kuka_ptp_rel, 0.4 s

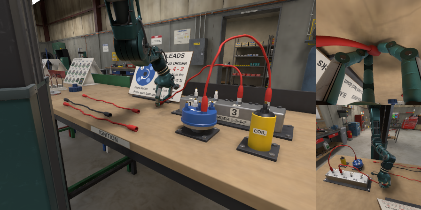R joints -51 18 76 -27 -72 -102, 388 349 28, -5 26 -96, -94 30 13, 13, tips 0 -7 154, 25 14 153, -7 4 154. Torso joints 819. Base. Camera 3 -427 234, 42 87 -25, 90 -43 0

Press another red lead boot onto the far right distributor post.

PTP_REL {A1 0.02, A2 0.02, A3 -0.05, A4 0.01, A5 0.02, A6 -0.01}
GRIP(16.8)
SET_thumb({thumb_x 0.0, thumb_y 26.1, thumb_z -19.1})
SET_index({index_x -30.4, index_y -17.2, index_z -21.8})
SET_middle({middle_x 31.8, middle_y -18.6, middle_z -31.5})
